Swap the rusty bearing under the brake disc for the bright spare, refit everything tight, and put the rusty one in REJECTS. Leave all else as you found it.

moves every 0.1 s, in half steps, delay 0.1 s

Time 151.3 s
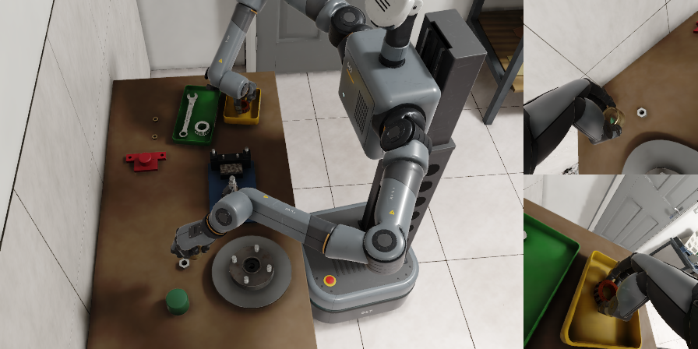C553 R480854588500600500532500595041t517517624i526575625m506574625r486543556e503747618 L454819424500600500600500509032t517477623i526429624m506429625r486457556e564769396

hold
hold
R501502502
R501504502
R500498500
hold
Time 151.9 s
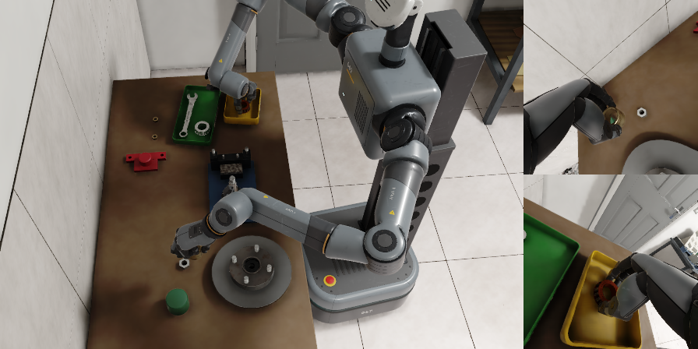C553 R480854588500600500532500595041t517516624i526575625m506573625r486543556e503747618 L454819424500600500600500509032t517477623i526429624m506429625r486457556e564769396

hold
hold
hold
hold
Rt505547482i498474493m500476490
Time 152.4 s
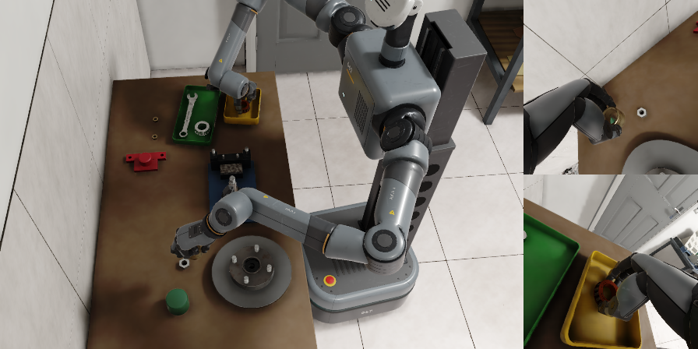C553 R480853588500600500532500595041t517517624i526575625m506574625r486543556e503747618 L454819424500600500600500509032t517477623i526429624m506429625r486457556e564769396

Rt502524495i499487498m500488496
Rt501500500i500499500m500499500
R503498500t500499500i500501500m500501500
R502496499t500499500i500502500m500502500
R500494500t500499500i500502500m500503500
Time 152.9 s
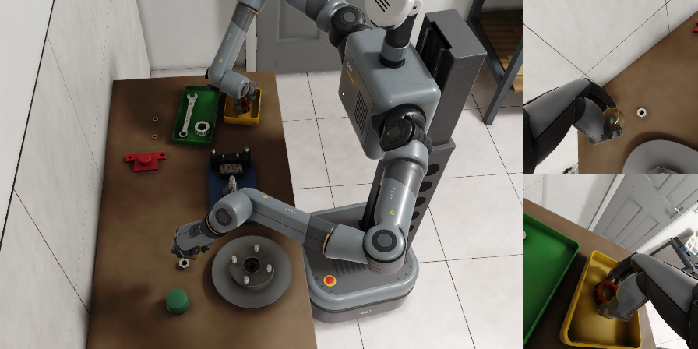C553 R480853588500600500532500595046t517513624i526577625m506575625r486543556e503747618 L454819424500600500600500509032t517477623i526429624m506429625r486457556e564769396

R500490500t500498500i500503500m500503500
R500472500t500493499i501508499m500508499r500498504
R496452498t500491499i501512499m500512499r500499505
R482442486500492500500r500499505
R463444471500486500500t500497500i500504500m500505500r500499506
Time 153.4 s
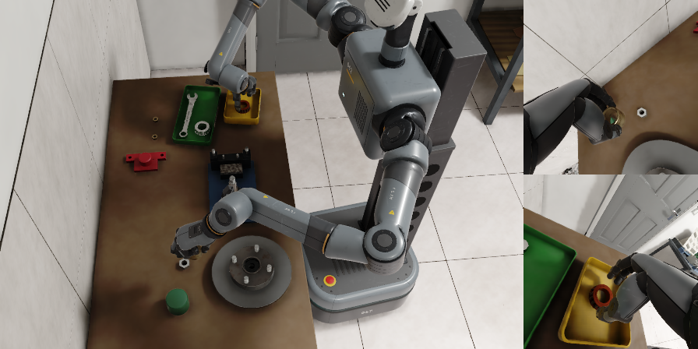C553 R479846587500600500531500595063t517507623i527587624m506585624r487542560e505744620 L454819424500600500600500509032t517477623i526429624m506429625r486457556e564769396

R440466451502486499500
R421490437502486499500i500499500r500499504
R412504431500486500500i500499500
R413508433498486501500e453516428
R423510438498486501500r500500501e458516426
